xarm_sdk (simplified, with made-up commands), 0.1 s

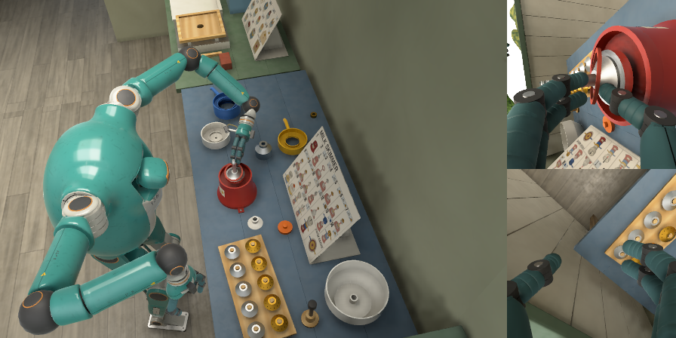R 322 -416 325, 0 1 -100, 50 87 1, 64, tips 0 -41 145, 12 40 147, -12 40 147. L 401 209 164, -22 -88 -43, 8 42 -90, 11, tips 0 17 146, 12 -11 147, -12 -12 147. Base. Camera 568 -881 1470, -6 63 -78, 100 5 -4
right.set_servo_cartesian([322.0, -416.3, 325.5, 179.7, -0.2, 150.1])
right.set_gripper_position(428)
right.move_thumb(0.0, -40.8, 145.5)
right.move_index(11.5, 39.8, 146.6)
right.move_middle(-11.5, 39.8, 146.6)
left.set_servo_cartesian([400.5, 208.7, 163.7, -115.4, -1.5, 166.7])
left.set_gripper_position(76)
left.move_thumb(0.0, 16.8, 145.9)
left.move_index(11.5, -11.3, 147.4)
left.move_middle(-11.5, -11.9, 147.1)
base.move(0.0, 0.0, 0.0)

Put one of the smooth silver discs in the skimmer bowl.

right.set_servo_cartesian([322.0, -416.2, 325.5, 179.7, -0.2, 150.1])
right.set_gripper_position(432)
right.move_thumb(0.0, -41.1, 145.5)
right.move_index(11.5, 40.3, 146.2)
right.move_middle(-11.5, 40.3, 146.2)
left.set_servo_cartesian([402.2, 216.8, 164.7, -115.4, -1.5, 166.6])
left.set_gripper_position(100)
left.move_thumb(0.0, 16.8, 144.9)
left.move_index(11.5, -16.3, 146.4)
left.move_middle(-11.5, -15.9, 146.1)
